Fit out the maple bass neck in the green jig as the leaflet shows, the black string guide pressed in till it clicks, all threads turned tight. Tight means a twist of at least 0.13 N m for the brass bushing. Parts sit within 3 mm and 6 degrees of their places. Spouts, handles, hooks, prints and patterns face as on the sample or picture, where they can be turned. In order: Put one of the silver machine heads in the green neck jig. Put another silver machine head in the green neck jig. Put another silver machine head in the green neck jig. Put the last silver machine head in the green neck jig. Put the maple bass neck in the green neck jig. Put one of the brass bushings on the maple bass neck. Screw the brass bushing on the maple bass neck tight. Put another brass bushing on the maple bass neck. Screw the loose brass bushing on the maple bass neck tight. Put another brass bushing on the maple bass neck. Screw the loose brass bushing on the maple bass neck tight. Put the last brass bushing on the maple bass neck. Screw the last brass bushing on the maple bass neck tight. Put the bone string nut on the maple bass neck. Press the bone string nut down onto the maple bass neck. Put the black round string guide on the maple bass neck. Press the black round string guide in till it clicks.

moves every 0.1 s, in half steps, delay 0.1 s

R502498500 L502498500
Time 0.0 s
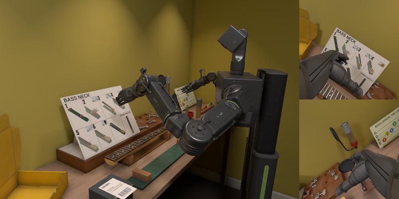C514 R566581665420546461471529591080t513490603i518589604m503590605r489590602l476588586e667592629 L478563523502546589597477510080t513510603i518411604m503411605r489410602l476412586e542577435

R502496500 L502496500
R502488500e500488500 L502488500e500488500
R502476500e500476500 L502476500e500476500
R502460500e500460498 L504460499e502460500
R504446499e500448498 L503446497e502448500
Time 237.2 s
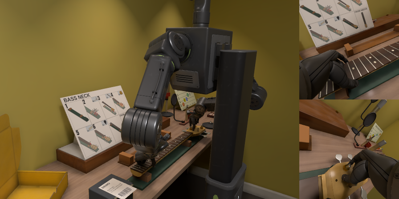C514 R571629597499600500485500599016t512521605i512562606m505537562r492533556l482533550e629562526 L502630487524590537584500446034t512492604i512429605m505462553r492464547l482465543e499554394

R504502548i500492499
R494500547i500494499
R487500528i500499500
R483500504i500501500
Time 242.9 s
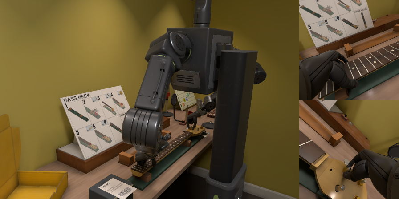C514 R569629600499600500416499555004t513528605i513553605m505537562r492533555l482533550e642537566 L503630487524590537584500446034t512492604i512429605m505462553r492464547l482465543e499554394

Rm500500497r500500498l501500498
Rr500500498
Rm500500497r500500498l500500498
hold
Rm500500498r500500498l500500498
Rm500500498r500500498
Rt503528487i505473487m500500498r500501498l500501498
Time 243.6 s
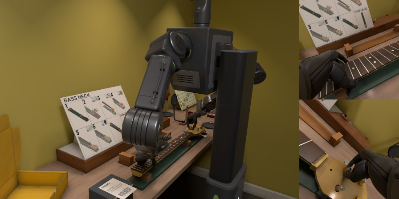C514 R569629600499600500416499555003t513529604i513552605m505537555r492533550l482533545e642537566 L503630487524590537584500446034t512492604i512429605m505462553r492464547l482465543e499554394

R500500500500508500500t504530485i506472485
R500500500500518500500i506471485m500501498r500501499e503518470
R500500498500526500500r500501499l500501499
R500500498500530500500
R500500500500532500500
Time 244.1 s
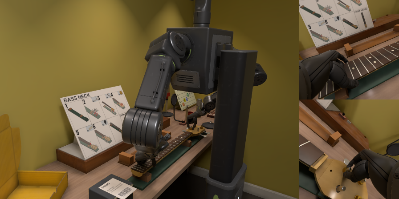C514 R569629600499600500420499560003t512529604i513552605m505538553r492534548l482534543e642539563 L503630487524590537584500446034t512492604i512429605m505462553r492464547l482465543e499554394

R500500500500534500500
R500500500500534500500r499501499
R500500500500534498500
R500500500500532498500t509531484
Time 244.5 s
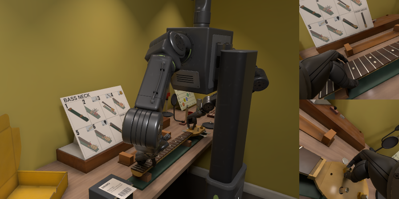C514 R569629599499600500430499571003t510529604i513552605m505538552r492535548l482535543e642545554 L503630487524590537584500446034t512492604i512429605m505462553r492464547l482465543e499554394

R500498500500532498500
R500498500500532500500
R500500502502532500500
R500500502502534500500
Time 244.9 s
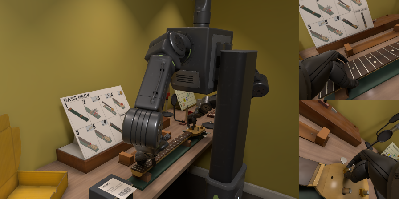C514 R569629599500600500443500582003t508529604i513551605m505538552r491536547l482535543e639551546 L503630487524590537584500446034t512492604i512429605m505462553r492464547l482465543e499554394

R500500500500534500500t511531484i505473486r500501500
R500498500500534500500e474532455
R500498500500532500500t513531484
R500500502500532500500
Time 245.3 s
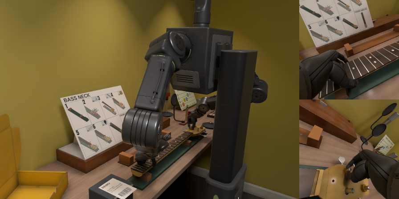C514 R569629599500600500460500592003t508529604i514551605m505538552r491536547l482535543e635557538 L503630487524590537584500446034t513492604i512429605m505462553r492464547l482465543e499554394

R500500502500532500500
R500498502500534500500
R502498500500534500500t515532483
R500500500500534500500
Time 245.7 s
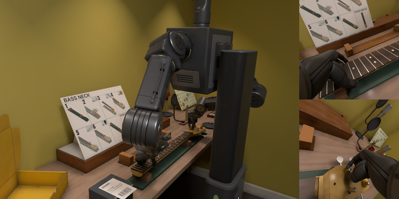C514 R569629599499600500476500597003t507529604i514551605m505538552r491536547l482535543e631561532 L503630487524590537584500446034t512492604i512429605m505462553r492464547l482465543e499554394

R502500500500532498500
R500500500500524498500t516532483
hold
Rt518532483
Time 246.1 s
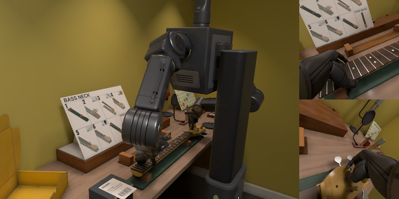C514 R569629599500600500490500600003t506529604i515551605m505538552r491536547l482535543e625565527 L503630487524590537584500446034t512492604i512429605m505462553r492464547l482465543e499554394

hold
Rt518532482
Rt518532482
Rt514526489i502478490
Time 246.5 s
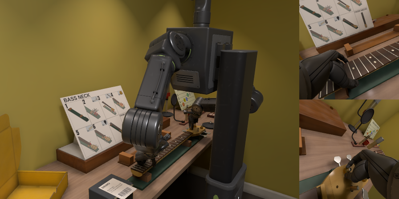C514 R569629599500600500494500600003t508529604i515551605m505538552r491536547l482535543e624566526 L503630487524590537584500446034t512492604i512429605m505462553r492464547l482465543e499554394

R502498500t505509498i500492498
Rt500499500i499500500
Ri499501500
Rt500498500i500502500
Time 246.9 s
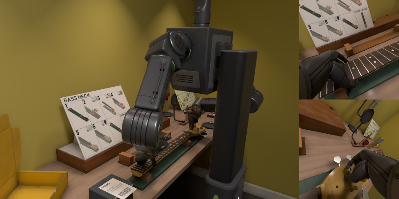C514 R569629599500600500494500600006t507527604i515553605m505538552r491536547l482535543e624566526 L503630487524590537584500446034t512492604i512429605m505462553r492464547l482465543e499554394

Rt501498500i500502500
Rt502493500i500505500m500500502r500499501l500500501
Rt503493500i498508500m500499505r500500503l501498502
Rt503495500r500499504l500499504
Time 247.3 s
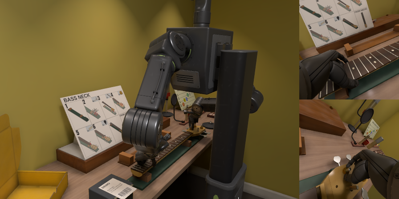C514 R569629599500600500495500600012t508523604i515557605m505538553r491536548l482535543e624566526 L503630487524590537584500446034t512492604i512429605m505462553r492464547l482465543e499554394

Rt503498500i498502500m500500505l500499503
Ri499498500m500500505r500498504
Rt502500500l500500501
R500498500r500499503l501500501
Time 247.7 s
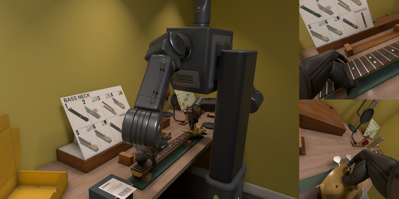C514 R569629599500600500495500600016t512519604i513560605m505537560r491534553l482533547e624566526 L503630487524590537584500446034t512492604i512429605m505462553r492464547l482465543e499554394

R500494500m500500502l501500501
Rr500500502l501500501
R500494502l500500501
Rl500500501
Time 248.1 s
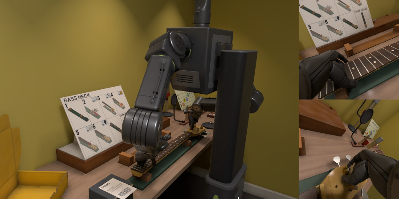C514 R569628599500600500495500600016t512519604i513559605m505537562r491534555l482533548e624566526 L503630487524590537584500446034t512492604i512429605m505462553r492464547l482465543e499554394

Rl500500501
Rl500500501
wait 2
R495484503l501500501
R488468511500500502500t500499500i500501500
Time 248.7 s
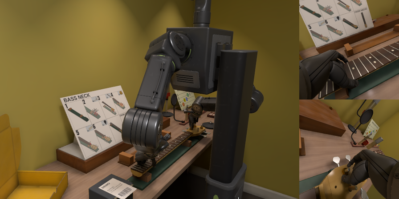C514 R569628599500600500495500600016t512519604i513559605m505537562r491534556l482533549e624566526 L503630487524590537584500446034t512492604i512429605m505462553r492464547l482465543e499554394

R467456531499500504500
R444452554500500508500e476526560
R421458576500502508500e455538582
R406464590501502510500
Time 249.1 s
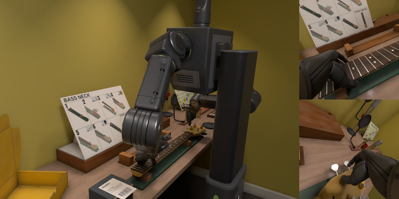C514 R566623603498600500495500600017t512519604i513560606m505537563r491534556l482533550e623567529 L503630487524590537584500446034t512492604i512429605m505462553r492464547l482465543e499554394

R397472599499502511500
R396476601499502513500
R394480602499502513500
R394484602499502513500
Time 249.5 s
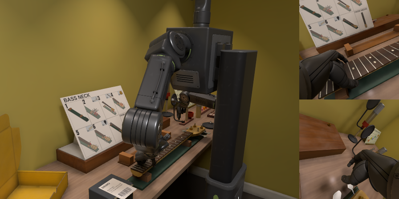C514 R551618617493600500496500600017t512518604i513560606m505537563r491534556l482533550e612574544 L503630487524590537584500446034t512492604i512429605m505462553r492464547l482465543e499554394

R392488602501500512500e400514594
R392492602501500512500e400506592
R392496602502500514500e396498587
R394498602502502514500e393490581
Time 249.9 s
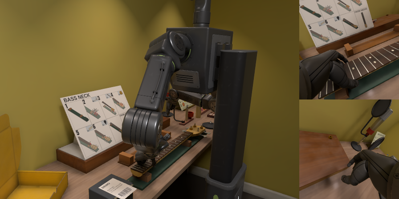C514 R534616633487599499496501600017t512518604i513560606m505537563r491534556l482533550e597577559 L503630487524590537584500446034t512492604i512429605m505462553r492464547l482465543e499554394

R394502602502502514500
R394504600502502514500
R397506597501502512500
R404506591501502512500
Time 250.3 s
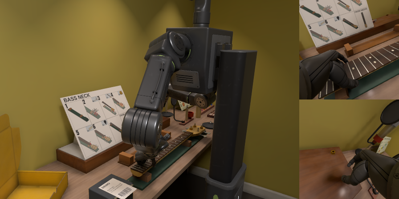C514 R516617650479598499497500600017t512518604i513560606m505537563r491534556l482533550e580575571 L502630487524590537584500446034t512492604i512429605m505462553r492464547l482465543e499554394

R420506574
R440504555502500508500
R465502532
R483500515501500504500
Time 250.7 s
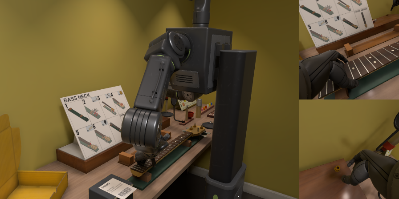C514 R503618662475597499498500600017t512518604i513560606m505537563r491534556l482533550e565568581 L502630488524590537584499446034t512492604i512429605m505462553r492464547l482465543e499554394

hold
hold
hold
hold
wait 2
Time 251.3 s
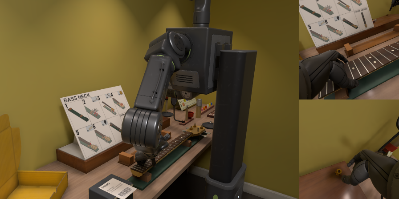C514 R502618663474596500498500600017t512518604i513560606m505537563r491534556l482533550e562566582 L503630487524590537584500446034t512492604i512429605m505462553r492464547l482465543e499554394

R503498497
hold
R503498497
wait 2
R496508499500510500500
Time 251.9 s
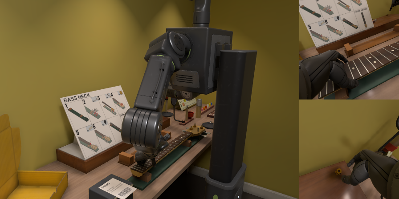C514 R502618663474596500498500600017t512518604i513560606m505537563r491534556l482533550e562566582 L503630487524590537584499446034t512492604i512429605m505462553r492464547l482465543e499554394

R490520501500518500500
R484530502500524500500
R482534503500522500500
R484532502500518500500
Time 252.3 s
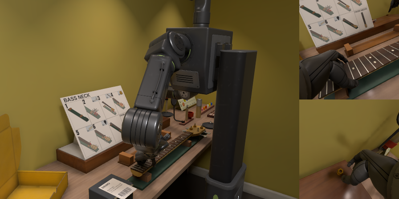C514 R500621664474596502507500600017t512518604i513560606m505537563r491534556l482533550e559566582 L503630487524590537584500446034t512492604i512429605m505462553r492464547l482465543e499554394

R488530501
R492528500
R494524500
hold
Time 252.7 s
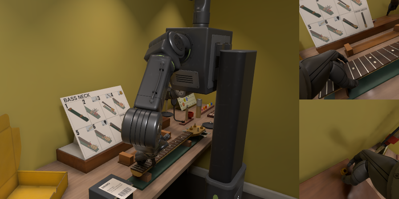C514 R498626664474596503513500599017t512518604i513560606m505537563r491534556l482533550e553563583 L502630487524590537584500446034t512492604i512429605m505462553r492464547l482465543e499554394

R500508498
hold
R501500498
hold
hold
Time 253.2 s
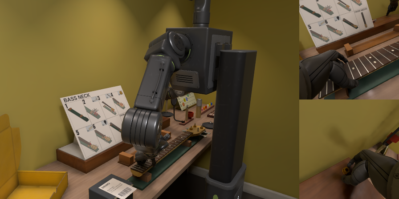C514 R498628664474596503513500599017t512518604i513560606m505537563r491534556l482533550e551562583 L503630487524590537584500446034t512492604i512429605m505462553r492464547l482465543e499554394

Rt500502500i500497500
Rt500504500i500494500
Rt500504500
Rt500504500i500494500
Rt500504500i500494500
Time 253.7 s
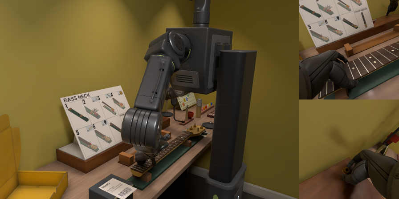C514 R498628664474596503513500599011t512522604i513555606m505537563r491534556l482533550e551562583 L502630487524590537584500446034t512492604i512429605m505462553r492464547l482465543e499554394

Ri500494500
Rt500503500i501493499
Rt500501500i500496499
Rt501507498i501493497m500500498r500500498l500500499
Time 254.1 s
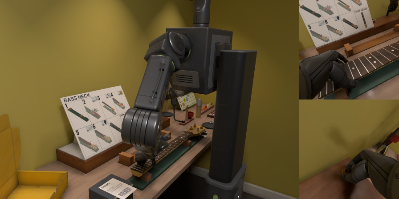C514 R498628664474596503513500599007t512524604i513551606m505537563r491534556l482533550e551562583 L502630487524590537584500446034t512492604i512429605m505462553r492464547l482465543e499554394

Rt501512497i502489496m500500497l500500498
Rt501512496r500500497
Rt501513496i502489496m500500497l501500498
Rm500500497r500500498l501500498
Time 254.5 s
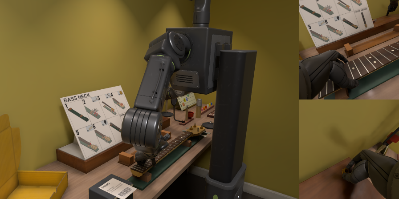C514 R498628664474596503513500599006t513525604i513550605m505537560r492534554l482533548e551562583 L502630487524590537584500446034t512492604i512429605m505462553r492464547l482465543e499554394

Ri502488496r500500498
Rm500500497r500500498l500500498
hold
Rt502511497m500500498r500500498l500500498
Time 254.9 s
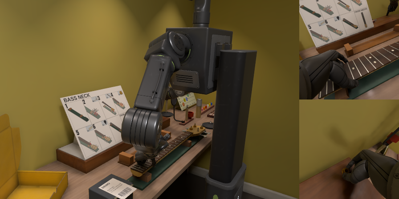C514 R498628664474596503513500599005t512525604i514550605m506537557r492533552l483533546e551562583 L502630487524590537584499446034t512492604i512429605m505462553r492464547l482465543e499554394

R502496500m500500498r500500498
R503482497
R511466493
R526456479502500500500m500501498r500501498l500501499
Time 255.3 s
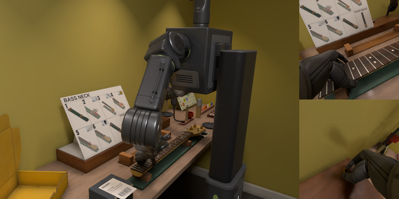C514 R498627664474596503513500599006t513525604i514550605m506537554r492533549l482533544e552562583 L502630487524590537584499446034t512492604i512429605m505462553r492464547l482465543e499554394

R546454461
R571462438500498500500
R591470421500496500500
R605480409e628556428
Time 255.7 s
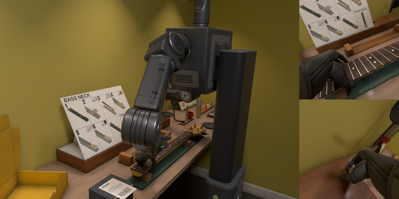C514 R503621660474597504513500599006t513525604i514550605m506538553r492534548l482534543e560569578 L502630487524590537584499446034t512492604i512429605m505462553r492464547l482465543e499554394

R611486403500496500500
R613488403500496500500
R613490401500494500500
R615492402
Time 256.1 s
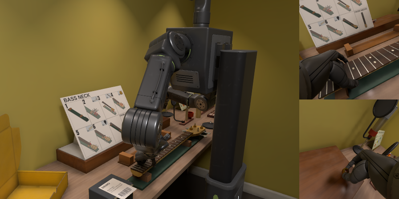C514 R519618646474596504511499599006t513525604i514550605m506538552r492534548l482534543e580577566 L503630487524590537584500446034t512492604i512429605m505462553r492464547l482465543e499554394

R615494400498494499500
R617496402e622488413
R615496402498496499500e621476409
R615498402500496500500e618466406
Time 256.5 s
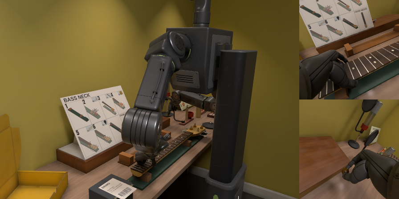C514 R538617630474597503508499600006t513525604i514550605m506538552r492534548l482534543e598578552 L503630487524590537584500446034t512492604i512429605m505462553r492464547l482465543e499554394

R615498400500496500500
R615500402500496500500
R615500400498496500500
R613502403500494500500e596422401
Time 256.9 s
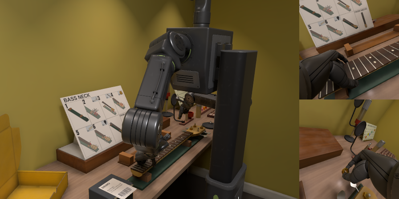C514 R555617615474597502506499600006t513525604i514550605m506538552r492534548l482534543e616573537 L503630487524590537584500446034t512492604i512429605m505462553r492464547l482465543e499554394

R614502405e600404416
R603504411500496498500e589402430
R592508423
R569516441498498500500
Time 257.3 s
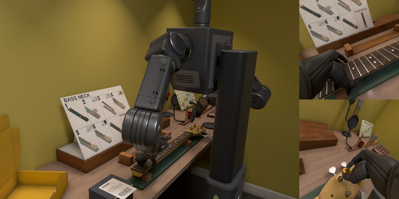C514 R572617600474597502503499600006t513525604i514550605m506538552r492534548l482534543e631560523 L503630487524590537584500446034t512492604i512429605m505462553r492464547l482465543e499554394

R549522458498498500500
R527518477
R513512488
hold
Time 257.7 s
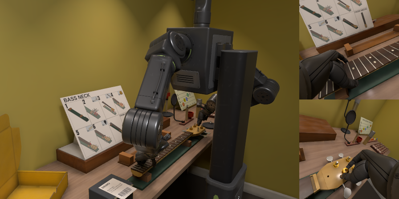C514 R579620594474597501502500600006t513525604i514550605m506538552r492534548l482534543e636552517 L503630487524590537584500446034t512492604i512429605m505462553r492464547l482465543e499554394

hold
hold
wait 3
R497500503
hold
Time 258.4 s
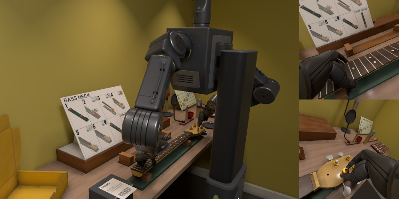C514 R580621593474597501502500600006t513525604i514550605m506538552r492534548l482534543e636551516 L503630487524590537584500446034t512492604i512429605m505462553r492464547l482465543e499554394

hold
hold
hold
R500504500
R500508500
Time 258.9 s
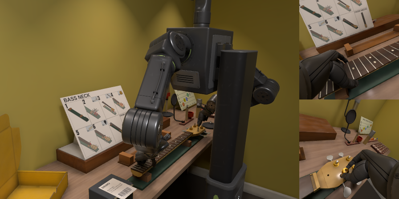C514 R579621594474597501502500600006t513525604i514550605m506538552r492534548l482534543e636552516 L503630487524590537584500446034t512492604i512429605m505462553r492464547l482465543e499554394

R500512500
R498514500
R498514500
R498514500
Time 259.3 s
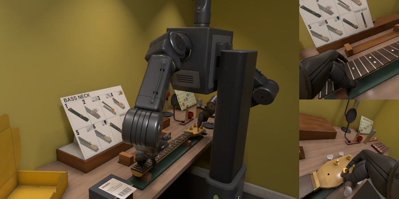C514 R579622593474597501502500600006t513525604i514550605m506538552r492534548l482534543e635552516 L503630487524590537584500446034t512492604i512429605m505462553r492464547l482465543e499554394

R500514500
R500516500
R500516500
R500494500
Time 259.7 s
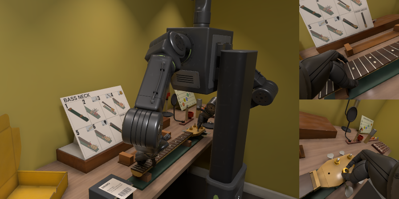C514 R579624593474597501502500600006t513525604i514550606m506538552r492534548l482534543e634553516 L503630487524590537584500446034t512492604i512429605m505462553r492464547l482465543e499554394

hold
R500488500
hold
hold
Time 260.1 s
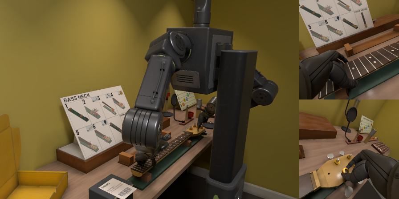C514 R579624594474597501502500600006t513525604i514550606m506538552r492534548l482534543e634553516 L503630487524590537584500446034t512492604i512429605m505462553r492464547l482465543e499554394

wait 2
R500502500
hold
R500504500
hold
R500504500
